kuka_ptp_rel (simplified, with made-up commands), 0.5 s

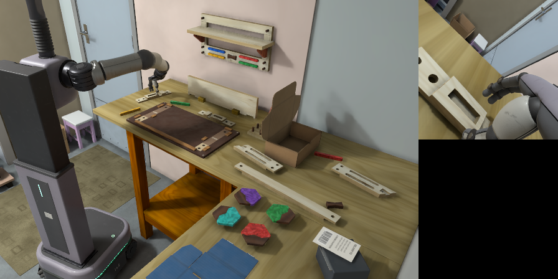R joints 99 35 49 64 -26 -40 -68, 605 -144 916, 0 0 -100, 47 89 0, 50, tips 13 9 104, 20 72 106, 5 71 105, -8 34 56. Torso joints 825. Base. Camera -941 -1185 1728, 78 35 -53, 41 -91 1

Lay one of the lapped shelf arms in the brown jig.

PTP_REL {A1 -2.42, A2 -0.69, A3 0.83, A4 -2.03, A5 0.68, A6 -0.11, A7 -1.99}
GRIP(35.2)
SET_thumb({thumb_x 0.1, thumb_y 5.5, thumb_z 0.0})
SET_index({index_x 0.0, index_y -7.3, index_z 0.0})
SET_middle({middle_x -0.1, middle_y -7.5, middle_z 0.1})
